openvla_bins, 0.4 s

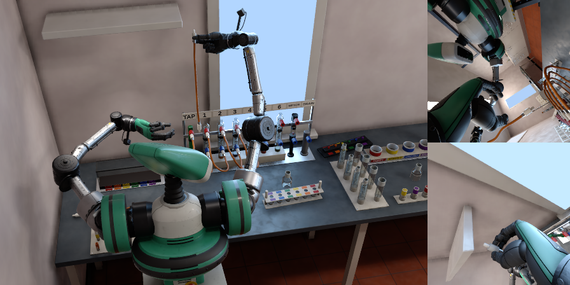R -68 -402 1841, -100 -2 1, 1 -8 100, 9, tips 15 33 125, 23 57 126, 6 57 125, -11 43 56, -22 42 51. L -182 -56 1950, 94 -21 26, -33 -57 75, 37, tips 15 -21 125, 24 -73 125, 6 -73 125, -10 -41 66, -21 -39 59. Base. Camera 1520, -2 -79 -62

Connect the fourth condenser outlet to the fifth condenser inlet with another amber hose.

128 128 128 128 128 128 0 128 128 128 128 128 128 128 128 128 128 128 128 128 128 128 142 126 135 125 129 127 98 128 128 128 128 128 128 128 128 128 128 128 128 128 128 128 128 128 128
